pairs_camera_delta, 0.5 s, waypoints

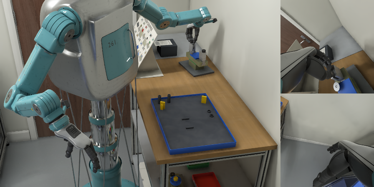R -188 217 1176, 1 85 52, 86 26 -44, 96, tips 15 -12 123, 21 106 124, 4 106 125. L 318 -325 2218, 1 85 52, 50 45 -74, 22, tips 15 -28 125, 24 -65 126, 7 -65 126. Base. Camera 1888, -1 -85 -52

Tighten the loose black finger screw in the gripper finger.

R: position x=+0 y=+0 z=+0 | L: position x=+0 y=+1 z=+1 rotation rx=-0.1 ry=+28.2 rz=+17.1 grip=-22 thumb thumb_x=+1 thumb_y=-16 thumb_z=-5 index index_x=-1 index_y=+9 index_z=-3 middle middle_x=-1 middle_y=+9 middle_z=-4
